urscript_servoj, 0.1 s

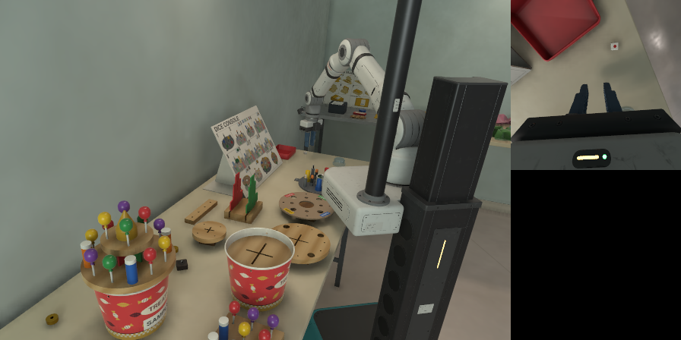R joints -6 56 78 0 46 -22, 702 66 83, 0 0 -100, 47 -88 0, 26. Torso joints 537. Base. Camera -903 660 642, 90 -19 -39, -19 -98 4
servoj([-0.1026, 0.9842, 1.3577, -0.0026, 0.8001, -0.3805])
rq_move(195)
set_torso([0.537])
set_base([0.000, 0.000, 0.0000])

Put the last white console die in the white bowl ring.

servoj([-0.1007, 0.9782, 1.3616, -0.0027, 0.8025, -0.3813])
set_torso([0.512])
set_base([0.001, 0.000, 0.0000])
